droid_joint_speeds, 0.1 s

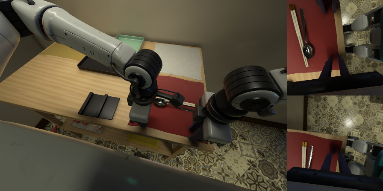R joints 111 36 -115 133 95 -70 2, 304 -125 15, 0 1 -100, -100 -1 0, 24. L joints 102 24 -105 126 -86 76 10, 307 60 14, 0 0 -100, -100 -2 0, 23. Torso joints 313. Base. Head 14 54. Camera 140 18 422, 56 14 -81, 25 -97 0

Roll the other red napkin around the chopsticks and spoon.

[-0.03, -0.01, -0.02, 0.00, -0.04, 0.01, 0.01, 0.81, -0.02, -0.01, -0.02, -0.01, -0.03, -0.01, 0.00, 0.82, 0.000, 0.000, 0.000, 0.00, 0.00, 0.00]
